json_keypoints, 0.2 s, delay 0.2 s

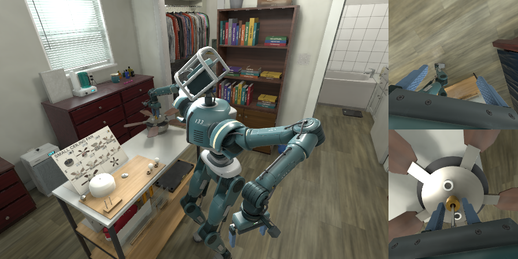R 87 -756 153, -1 -1 -100, 41 -91 0, 39. L 210 528 231, 1 -1 -100, 99 -16 1, 110. Base. Camera 559 822 906, -41 -77 -49, -87 49 -4
{"right": {"points": [88.3, -754.7, 272.9, 75.0, -728.9, 152.8, 99.5, -782.8, 153.1]}, "left": {"points": [208.8, 529.2, 350.7, 274.0, 517.9, 231.4, 145.7, 538.8, 230.1]}, "base": [0.0, 0.0, 0.000]}

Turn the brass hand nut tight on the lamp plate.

{"right": {"points": [89.0, -755.2, 272.6, 58.8, -748.7, 153.0, 116.2, -762.9, 152.3]}, "left": {"points": [209.0, 529.4, 350.7, 274.1, 518.1, 231.3, 145.8, 539.0, 230.1]}}
